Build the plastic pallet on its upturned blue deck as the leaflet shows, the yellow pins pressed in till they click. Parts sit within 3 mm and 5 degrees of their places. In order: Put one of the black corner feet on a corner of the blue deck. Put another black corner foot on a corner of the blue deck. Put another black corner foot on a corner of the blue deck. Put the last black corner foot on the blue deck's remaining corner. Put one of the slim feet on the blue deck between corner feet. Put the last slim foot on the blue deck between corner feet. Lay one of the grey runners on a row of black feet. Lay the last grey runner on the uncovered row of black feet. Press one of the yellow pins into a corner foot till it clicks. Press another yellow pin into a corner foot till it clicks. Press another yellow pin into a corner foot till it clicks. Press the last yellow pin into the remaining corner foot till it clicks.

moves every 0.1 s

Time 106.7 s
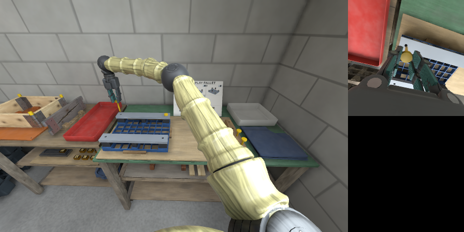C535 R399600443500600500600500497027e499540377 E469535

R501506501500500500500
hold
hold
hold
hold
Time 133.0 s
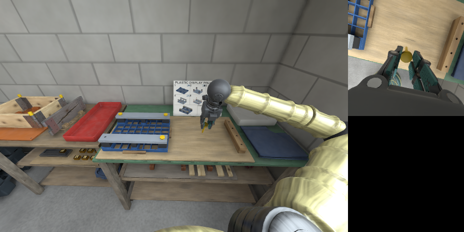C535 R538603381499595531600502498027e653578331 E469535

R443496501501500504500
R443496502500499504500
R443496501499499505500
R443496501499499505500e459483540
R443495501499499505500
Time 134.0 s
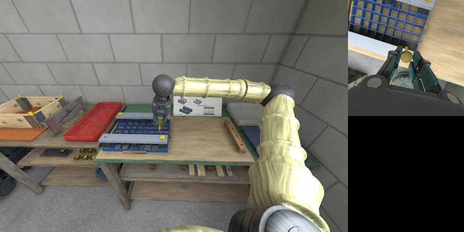C535 R477599382485595528599515500027e607558372 E469535

R443495502499500503500
R444496502498499503500
R444496501497499502500
R444496500497500500500e444492517
R444496501495500498500e441493515
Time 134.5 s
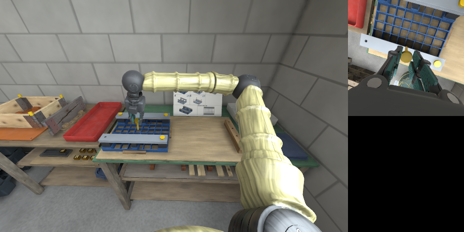C535 R446597383484596523599517499027e578552383 E469535

R444496501494500497500e439493512
R444496500493500496500e438494509
R444496500493500495500
R444496501493500495500
R445496500493500495500
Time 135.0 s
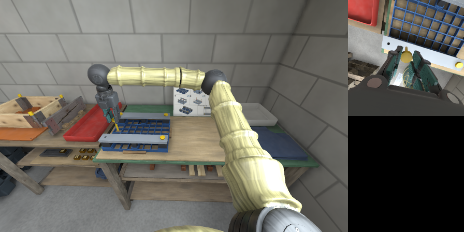C535 R416595383493599509600507497027e543548387 E469535

R446498500493499495500e436500496
R449502500493500495500e440504494
R463514501495500497500e458508495
R481521501498500499500e479512499
R494515501e494509501
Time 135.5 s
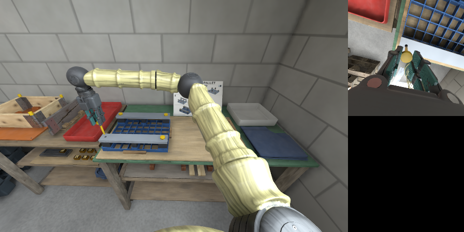C535 R396601383500600500600500497027e517551385 E469535

R500505500500500500500
hold
hold
hold
hold
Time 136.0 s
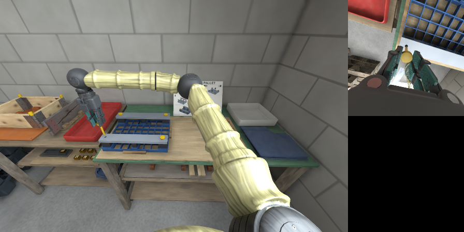C535 R396601383501600500600499497027e516552385 E469535

R501500501
R502500501
hold
hold
hold
R499505499
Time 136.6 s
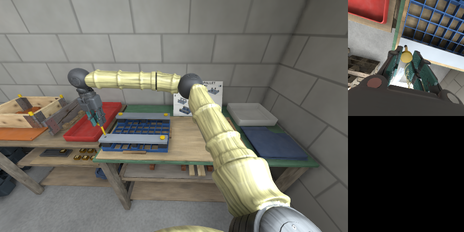C535 R397601384501600500600499497027e517552385 E469535

R499511499500500501500
R499514499
R500513500
R500511499
R500510499
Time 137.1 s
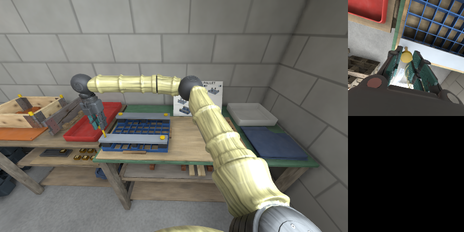C535 R397608384500600500600500497027e517555386 E469535

R500506500
hold
hold
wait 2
R499500500
R499500499
